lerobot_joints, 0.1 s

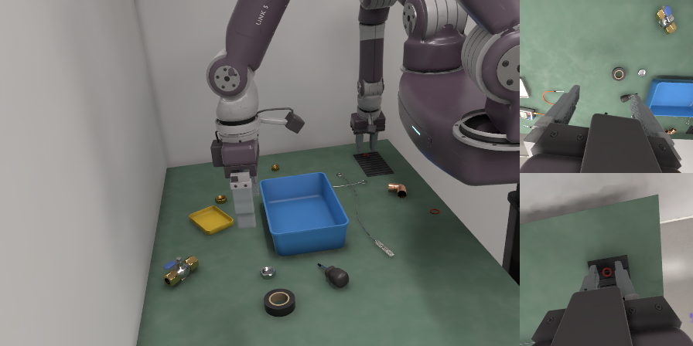R joints 78 64 29 82 6 -10 -2, 146 -594 830, 4 -25 -97, -99 -14 0, 32. L joints -5 27 21 101 0 31 5, 442 154 1071, 0 0 -100, 0 -100 0, 94. Torso joints 866. Base. Camera 349 881 1476, 8 -90 -43, -99 -5 -10
{"right_j1.pos": 77.5, "right_j2.pos": 64.3, "right_j3.pos": 28.9, "right_j4.pos": 82.0, "right_j5.pos": 6.2, "right_j6.pos": -10.0, "right_j7.pos": -2.0, "right_grip.pos": 34, "left_j1.pos": -4.9, "left_j2.pos": 27.3, "left_j3.pos": 21.2, "left_j4.pos": 100.7, "left_j5.pos": 0.1, "left_j6.pos": 30.8, "left_j7.pos": 4.9, "left_grip.pos": 100, "t1.pos": 865.8, "forward.pos": 0.0, "left.pos": 0.0, "turn_left.pos": 0.0}

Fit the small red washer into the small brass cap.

{"right_j1.pos": 77.3, "right_j2.pos": 66.1, "right_j3.pos": 28.9, "right_j4.pos": 80.7, "right_j5.pos": 6.7, "right_j6.pos": -10.6, "right_j7.pos": -2.2, "right_grip.pos": 34, "left_j1.pos": -4.9, "left_j2.pos": 27.3, "left_j3.pos": 21.2, "left_j4.pos": 100.7, "left_j5.pos": 0.1, "left_j6.pos": 30.8, "left_j7.pos": 4.8, "left_grip.pos": 100, "t1.pos": 865.8, "forward.pos": 0.1, "left.pos": 0.1, "turn_left.pos": 0.0}
